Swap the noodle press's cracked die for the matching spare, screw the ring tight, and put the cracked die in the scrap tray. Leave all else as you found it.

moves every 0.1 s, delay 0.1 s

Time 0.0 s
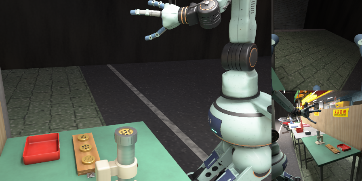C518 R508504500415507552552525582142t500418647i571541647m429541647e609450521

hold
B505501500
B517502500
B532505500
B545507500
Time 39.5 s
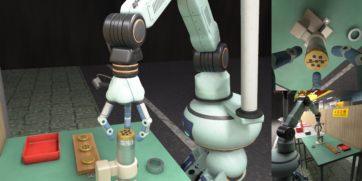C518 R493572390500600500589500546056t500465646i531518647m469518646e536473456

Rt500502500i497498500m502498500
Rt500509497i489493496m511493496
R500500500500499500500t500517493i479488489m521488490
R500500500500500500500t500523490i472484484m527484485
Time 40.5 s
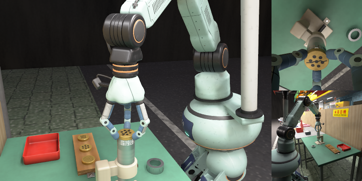C518 R493572390500600500589500546038t500473645i523513645m477513645e536473456

R499485500499501500500
R497474503496501503500
R492466508493502506500
R480477518492505507500
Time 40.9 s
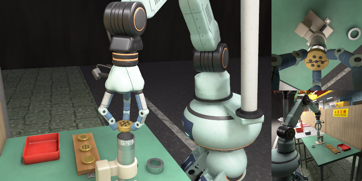C518 R491564391497600496589504545038t500473645i523514645m477514645e538470459

R467495527492508507500
R461512531492510507500
R461520532492510508500
R461523532492510509500
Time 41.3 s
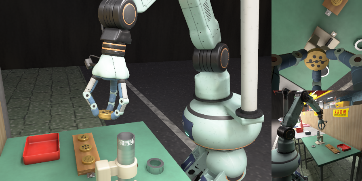C518 R477563402485598485593519532038t500473645i523514645m477514645e538465469

R461523532493510509500
R461522532493510509500
R461522531494509509500
R461523531495509509500
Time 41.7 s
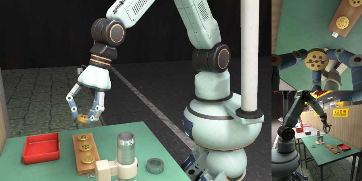C518 R460573415470593478593534515038t500473645i523514645m477514645e534465475

R462523530495509508500
R460523532496509507500
R460522531498509505500
R460521531500509503500i477485487m523485487
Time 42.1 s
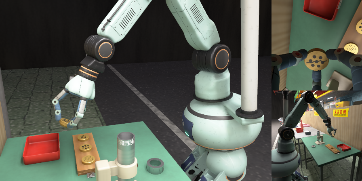C518 R443582429458588477590544501038t500473645i523514645m477514645e526469477

R460521531500508501500
R461520530500507500500
R461521530501507500500
R464522527501507499500
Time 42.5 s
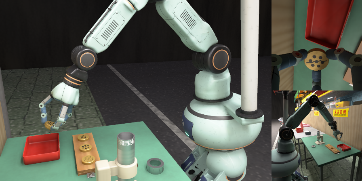C518 R426591442455587482589544491038t500473645i523513645m477513645e515478479

R470521523501506497500
R480518515502504495500
R489513507503501494500
R496507503502500496500
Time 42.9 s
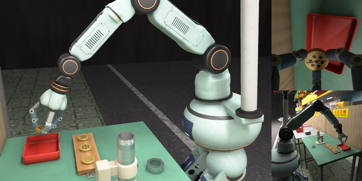C518 R415600451459590487591539485038t500473645i523513645m477513645e506488480

R499502501
hold
hold
R499502500502499497500
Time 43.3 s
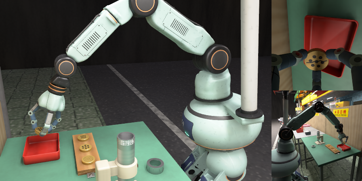C518 R414601451461591488592537486038t500473645i523513645m477513645e504491480

R498504500503498494500
R497507499504497490500
R497509499505496487500
R496513499506495486500
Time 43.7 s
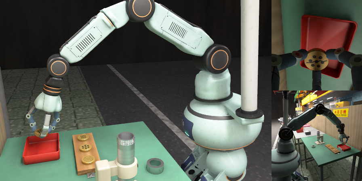C518 R413603451472596491596527491038t500473645i523513645m477513645e501495479

R496516500506495486500
R498521500503497491500
R500525500501499497500
R500522500
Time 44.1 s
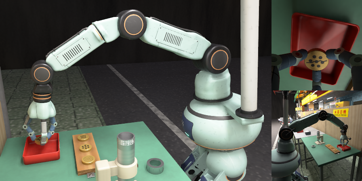C518 R413612451489599496599511497038t500473645i523513645m477513645e494510477

R500518500
R500513500
R500509500
hold
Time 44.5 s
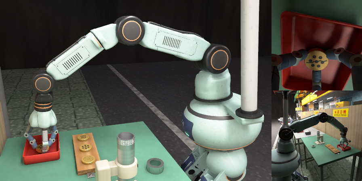C518 R412619451488599497599512497038t500473645i523513645m477513645e493515476

hold
hold
R500502500500499500500t500511496i488492495m513492495
R501501500500498500500t500499500i499500500m501500500
R501500500500499500500t500498500i502501500m498501500
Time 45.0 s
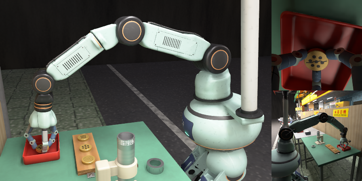C518 R412619451488599497599512498038t500472646i523513645m477513645e493515476

R500499500500501500500t500497500i503502500m497502500
R500494500t500497500i503502500m497502500
R500487500
R500480500t500498500i503502500m498502500
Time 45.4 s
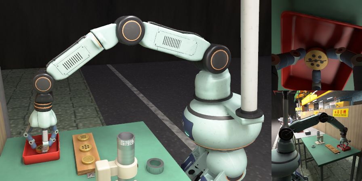C518 R413618451488599497599512498045t500469646i526515645m474515646e493514476

R500477500i503502501m498502501
R503475500498502504500t500498501m498502501
R507473499497503508500i502501501m498501501
R522474499496503509500
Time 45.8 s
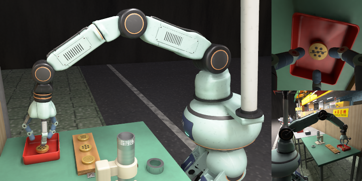C518 R413609451486599496599514497051t500467646i529517646m471517646e496507477

R537478498496502508500
R547484497497502507500
R552490497497502505500
R553494497
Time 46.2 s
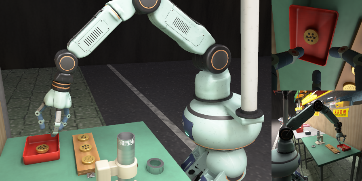C518 R426599450473596491596527492053t500465647i530517646m470517647e508485479

R552495497498501500500
R545503497498501498500
R538511497499501497500
R523515498500502496500
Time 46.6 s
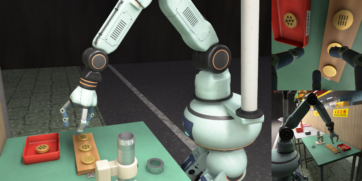C518 R448597449470595488595528489053t500465647i530517646m470517647e519474481

R508514499501503496500
R501509500
R500503500
R500500500
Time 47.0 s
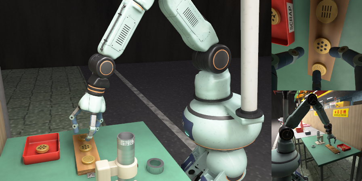C518 R454603448474596489596524487053t500465647i530517646m470517647e519475479

hold
R499500500500500499500t500498500i502501500m498501500
R499504500501500496500
R498508500503500493500
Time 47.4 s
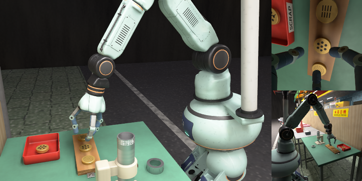C518 R454603448475596489596524486053t500465647i530517646m470517647e519475479

R497513500505500489500
R496518500506500485500
R496522500506500486500
R497524500505500490500
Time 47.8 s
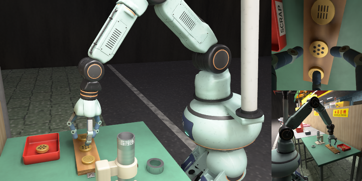C518 R453608448490599496599509488057t500463647i531518646m469518647e512482476

R499520500503500495500
R500514500
R500507501
hold
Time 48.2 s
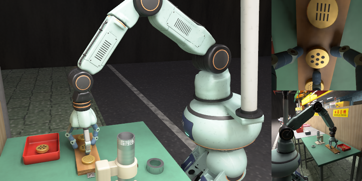C518 R453616448500600500599500488057t500464647i532518646m469518647e506490473

hold
R501504501500499499500t500511500i490494500m510494500
Rt500509498i489494497m510494497
R501504500t500519493i479488491m522487491
